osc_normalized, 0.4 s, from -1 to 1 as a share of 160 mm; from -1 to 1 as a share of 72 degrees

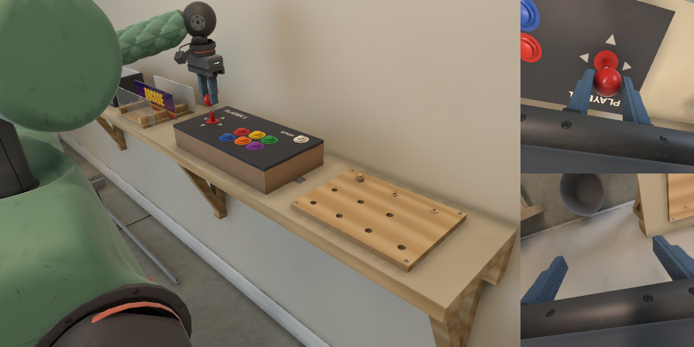R 657 -338 320, 0 0 -100, 0 100 0, 110. L 576 539 139, 0 0 -100, -7 100 0, 33. Camera 60 -426 491, 50 72 -49, 80 -60 -7

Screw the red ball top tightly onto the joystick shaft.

[-0.001, -0.002, 0.000, 0.000, 0.000, 0.000, -1.00, -0.001, -0.017, 0.006, 0.000, 0.000, 0.000, 0.51]
